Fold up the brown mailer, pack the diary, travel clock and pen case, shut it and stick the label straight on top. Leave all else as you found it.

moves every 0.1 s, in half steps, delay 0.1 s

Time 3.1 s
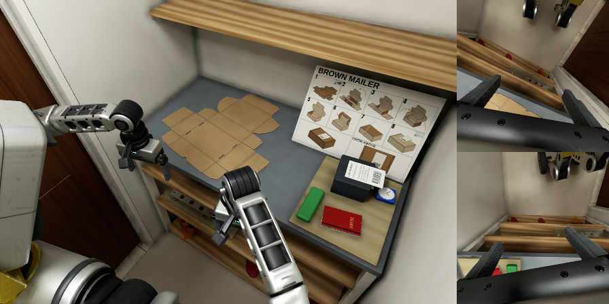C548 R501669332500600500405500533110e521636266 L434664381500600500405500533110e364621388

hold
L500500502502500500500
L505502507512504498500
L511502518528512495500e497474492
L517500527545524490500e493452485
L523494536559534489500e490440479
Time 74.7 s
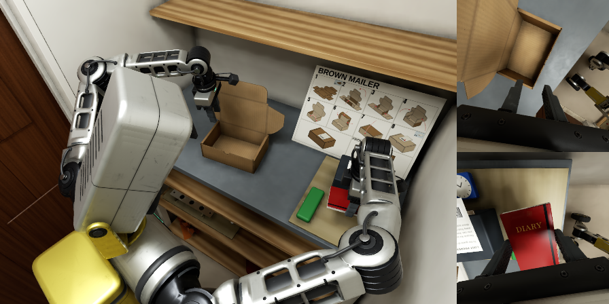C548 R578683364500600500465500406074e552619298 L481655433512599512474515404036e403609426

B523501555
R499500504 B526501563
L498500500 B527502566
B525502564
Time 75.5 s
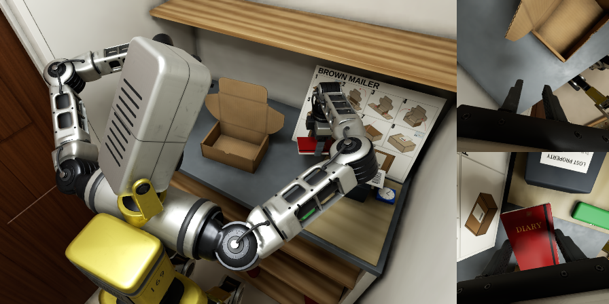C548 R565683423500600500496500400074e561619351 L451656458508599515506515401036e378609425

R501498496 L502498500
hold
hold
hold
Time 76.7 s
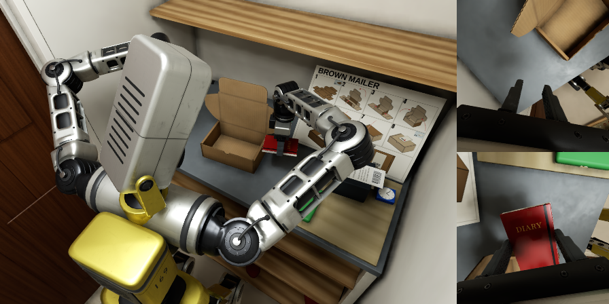C548 R534682422500600500474500403074e557613355 L449656459508599515507515401036e378609425

R408506543500512500500e438494562
R412506551500510500500
R412508555500510502500
R413508557500510502500
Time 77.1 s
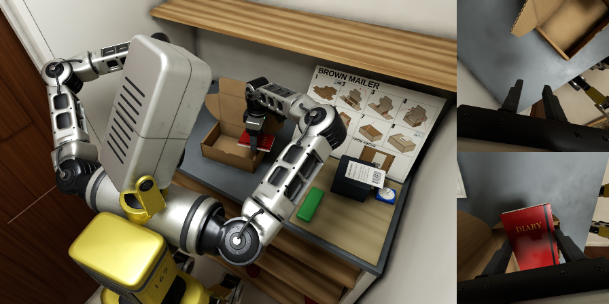C548 R516683429500600500466500406074e545612368 L449656459507599515507515401036e378609425

R414508554502510500500
R418512552502510500500
R434534541502508500500
R456560528500506500500
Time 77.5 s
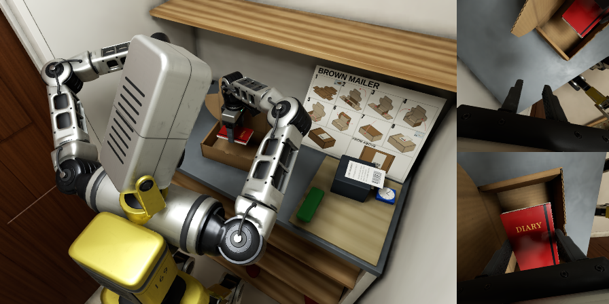C548 R496686443500600500458500409074e528616380 L449656459508599515507515401036e378609425

R481582516
R495588505
R502580500
R502566500502500500511
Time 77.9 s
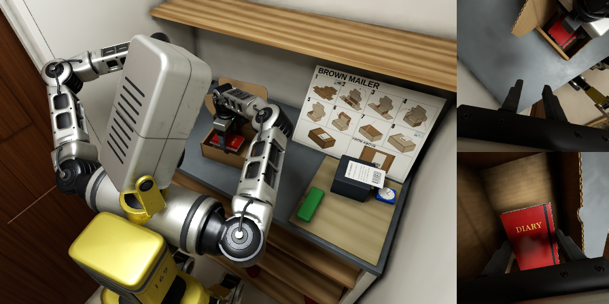C548 R490701447500600499455499411074e522626386 L449656459508599515507515401036e378609425

R500538500
R500512500
hold
R500492500
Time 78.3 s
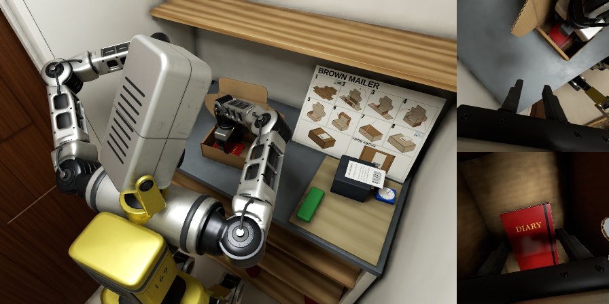C548 R490710447500600500455500411085e522631387 L449656459508599515507515401036e378609425

R500460500
R500424500
R502402500
R504398497500498500493
